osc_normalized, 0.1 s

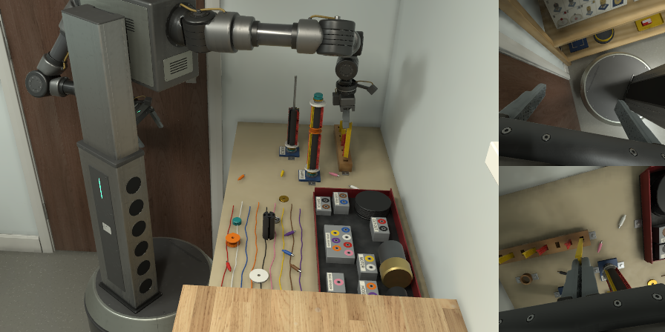R 466 -535 950, 5 -7 -100, -79 -61 0, 3. L 134 105 808, 30 -34 -89, -95 -18 -25, 110. Base. Camera -1005 -1365 1814, 64 55 -53, 66 -76 1

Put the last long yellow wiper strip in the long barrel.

[-0.006, 0.117, 0.072, -0.004, -0.004, 0.082, 1.00, 0.000, 0.000, 0.000, 0.000, 0.000, 0.000, -1.00, 0.000, 0.000, 0.000]
